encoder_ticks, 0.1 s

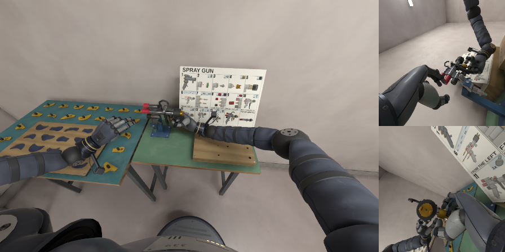R joints 72 10 -114 63 54 52 129, 528 155 982, -50 81 31, 85 53 -1, 16, tips 18 25 107, 21 68 108, 7 44 68, -10 41 59, -22 39 53. L joints 55 89 -97 110 -129 -56 160, 470 314 990, 89 -38 -26, 4 63 -78, 30, tips 15 -25 125, 24 -70 125, 6 -69 126, -10 -40 66, -21 -40 59. Torso joints 683. Base. Camera 129 10 1393, 67 8 -74, 12 -99 0
2868,2165,748,2769,2657,2638,3510,16,18,25,107,21,68,108,7,44,68,-10,41,59,-22,39,53,2678,3065,939,3301,585,1405,3874,30,15,-25,125,24,-70,125,6,-69,126,-10,-40,66,-21,-40,59,683,0,0,2048

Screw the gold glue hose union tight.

2840,2197,794,2832,2710,2573,3405,15,17,26,106,18,68,107,7,44,73,-10,40,63,-21,39,56,2678,3066,939,3303,585,1406,3873,29,15,-25,124,24,-70,125,6,-69,126,-10,-40,65,-21,-40,59,682,0,0,2048
